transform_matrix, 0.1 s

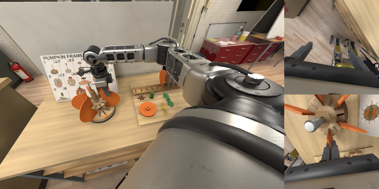R 484 -207 144, 1 0 -100, 83 -56 1, 3. L 280 250 302, 0 0 -100, 0 -100 0, 110. Base. Head -48 45. Camera 94 -60 508, 47 -52 -71, -74 -67 0
right matrix: 0.563 0.826 0.005 0.484 0.826 -0.563 -0.002 -0.207 0.001 0.005 -1.000 0.144; gripper: 0.003
left matrix: 1.000 0.000 0.000 0.280 0.000 -1.000 0.000 0.250 0.000 0.000 -1.000 0.302; gripper: 0.110
base: 0.000 0.000 0.000
head: -0.836 0.787

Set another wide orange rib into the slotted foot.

right matrix: 0.563 0.827 0.004 0.484 0.827 -0.563 -0.002 -0.207 0.001 0.004 -1.000 0.143; gripper: 0.014
